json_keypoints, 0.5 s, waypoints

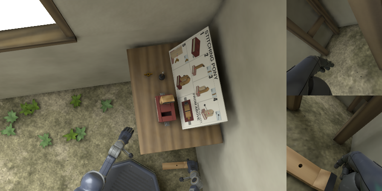R 423 -301 66, -5 -3 -100, 83 56 -6, 47, tips 15 4 125, 15 89 126, 6 44 74, -10 40 66, -21 39 60. L 373 199 247, 1 0 -100, -100 0 -1, 96, tips 15 12 123, 21 -106 124, 4 -106 125, -13 -107 122, -28 -104 102. Base. Camera 400 83 2169, 15 9 -98, 51 -86 0
{"right": {"points": [429.0, -297.3, 186.2, 394.7, -320.0, 68.6, 450.5, -282.4, 64.3], "thumb": [15.1, 4.1, 124.7], "index": [15.0, 89.3, 125.6], "middle": [6.4, 43.7, 74.2], "ring": [-10.0, 40.4, 65.9], "little": [-21.0, 38.7, 59.8]}, "left": {"points": [371.3, 199.1, 366.9, 314.5, 199.4, 246.3, 430.5, 199.1, 247.5], "thumb": [15.0, 12.0, 123.1], "index": [21.1, -105.7, 124.2], "middle": [4.0, -106.2, 125.3], "ring": [-12.5, -106.9, 121.5], "little": [-28.1, -104.4, 102.2]}, "base": [0.0, 0.0, 0.000]}

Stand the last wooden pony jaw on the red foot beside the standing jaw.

{"right": {"points": [428.4, -297.9, 179.5, 394.8, -320.0, 61.5, 450.7, -282.3, 57.9], "thumb": [15.2, 3.8, 124.7], "index": [15.1, 89.1, 125.5], "middle": [6.4, 43.7, 74.3], "ring": [-10.0, 40.6, 65.9], "little": [-20.6, 38.6, 59.8]}, "left": {"points": [371.3, 199.4, 366.6, 314.6, 199.6, 246.0, 430.6, 199.3, 247.2]}}
